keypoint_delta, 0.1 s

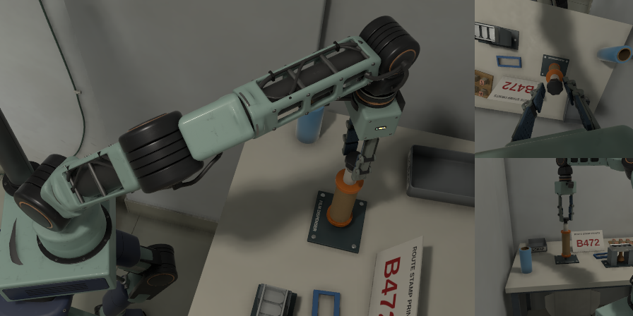R 210 868 593, 0 100 0, -19 0 98, 46. Base. Camera 1116, 0 83 56, 100 1 0

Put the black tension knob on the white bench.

R500500500493500539507500461 B500500500
